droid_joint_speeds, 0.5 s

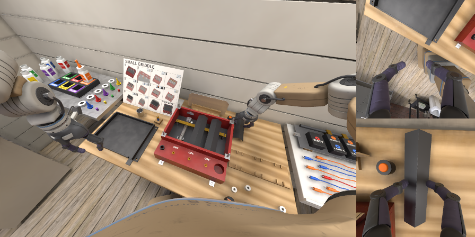R joints 86 45 -124 73 -46 -6 -118, 469 -458 860, 23 -13 -96, -52 -86 -1, 38, tips 0 -24 144, 0 31 145. L joints 126 37 -125 125 -65 16 -97, 326 271 1054, 0 0 -100, 0 -100 0, 44, tips 0 31 146, 0 -30 147. Torso joints 590. Base. Camera 92 -11 1454, 63 -10 -77, -15 -99 0

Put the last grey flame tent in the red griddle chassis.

[0.45, 0.19, 0.08, 0.37, -0.44, 0.02, 0.08, 0.82, 0.000, 0.000, 0.000, 0.000, 0.000, 0.000, 0.00, 0.01, 0.00, 0.01, 0.00, 0.00, 0.01, 0.65, 0.000, 0.000, 0.000, 0.000, 0.000, 0.000, 0.000, 0.000, 0.000, 0.000]
